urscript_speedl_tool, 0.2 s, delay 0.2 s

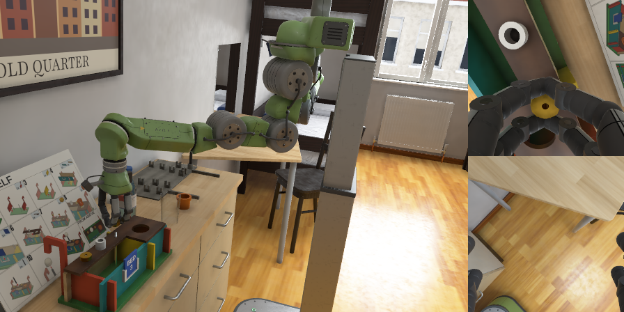R 352 461 2099, -25 90 36, 88 5 48, 126, tips 18 -74 147, 18 74 147, -18 74 147, -18 -74 147. L -277 545 988, 0 100 0, -72 0 70, 0, tips 19 2 146, 18 -4 146, -18 -5 145, -18 3 146. Base. Camera 686, 3 32 95, 100 -9 0

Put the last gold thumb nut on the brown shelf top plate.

speedl(in_tool([0.000, 0.000, 0.000, 0.00, 0.00, 0.00]), a=5) # right
rq_move(0) # right
set_thumb([0.000, 0.000, 0.000]) # right
set_index([0.000, 0.000, 0.000]) # right
set_middle([0.000, 0.000, 0.000]) # right
set_ring([0.000, 0.000, 0.000]) # right
speedl(in_tool([0.001, 0.004, 0.002, 0.00, 0.00, 0.00]), a=5) # left
rq_move(255) # left
set_thumb([0.000, 0.000, 0.000]) # left
set_index([0.000, 0.000, 0.000]) # left
set_middle([0.000, 0.000, 0.000]) # left
set_ring([0.000, 0.000, 0.000]) # left
set_base([0.000, 0.000, 0.00])
